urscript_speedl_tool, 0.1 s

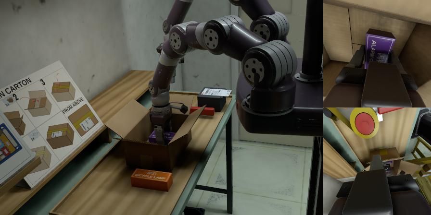R -4 528 1433, -9 97 -24, 93 -1 -37, 0. L -51 697 1230, 0 100 0, 38 0 93, 67. Base. Camera 740, -4 41 91, 100 9 0

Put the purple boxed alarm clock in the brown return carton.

speedl(in_tool([0.000, 0.000, 0.000, 0.00, 0.00, 0.00]), a=5) # right
rq_move(255) # right
speedl(in_tool([0.000, 0.000, 0.000, 0.00, 0.00, 0.00]), a=5) # left
rq_move(54) # left
set_base([0.000, 0.000, 0.00])
